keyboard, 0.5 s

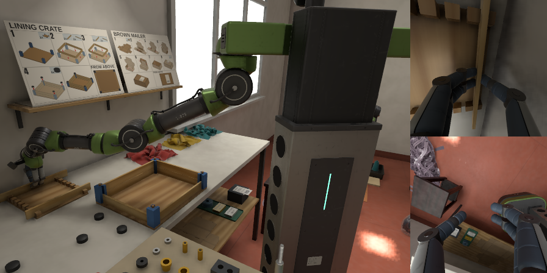R 745 455 1254, 0 100 8, 2 8 -100, 44, tips 0 -31 146, 12 30 146, -12 30 146. L -680 517 948, -19 98 12, -83 -22 50, 2, tips 0 9 144, 12 -10 146, -12 -10 146. Base. Camera 553, 1 31 95, 100 -2 0

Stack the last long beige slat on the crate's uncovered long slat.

L> d21 r33 s18 x2
